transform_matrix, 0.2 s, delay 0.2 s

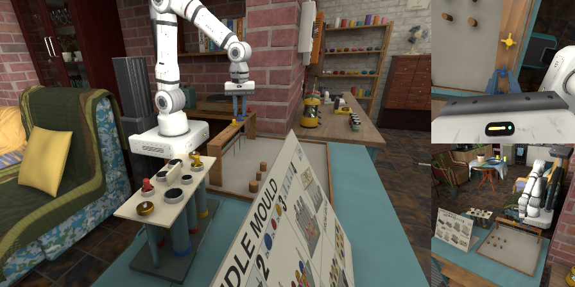R 416 -39 193, 0 0 -100, -97 -24 0, 22. Base. Camera 667 -841 416, -38 84 -39, 92 40 -5
matrix: 0.243 -0.970 -0.001 0.416 -0.970 -0.243 0.005 -0.039 -0.005 0.000 -1.000 0.193; gripper: 0.022
base: 0.000 0.000 0.000

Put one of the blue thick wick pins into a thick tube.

matrix: 0.245 -0.969 0.002 0.416 -0.969 -0.245 0.004 -0.039 -0.004 -0.003 -1.000 0.184
